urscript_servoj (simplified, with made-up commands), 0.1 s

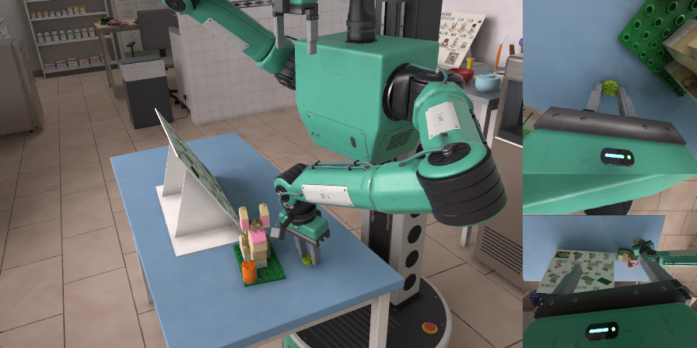R joints 128 17 -67 115 -42 100 -70, 260 -5 467, 0 0 -100, 0 100 0, 110. L joints 91 45 -115 130 85 -70 -87, 365 165 15, -18 -3 -98, 15 -99 0, 30. Torso joints 510. Base. Camera 899 838 645, -47 -77 -43, -83 55 -6
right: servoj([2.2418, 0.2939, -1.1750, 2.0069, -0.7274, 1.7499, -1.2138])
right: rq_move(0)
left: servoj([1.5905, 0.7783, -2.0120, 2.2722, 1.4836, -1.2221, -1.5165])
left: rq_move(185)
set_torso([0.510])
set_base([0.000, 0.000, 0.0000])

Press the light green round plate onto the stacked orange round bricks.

left: servoj([1.6086, 0.7837, -1.9987, 2.2834, 1.5074, -1.2358, -1.5166])
left: rq_move(254)
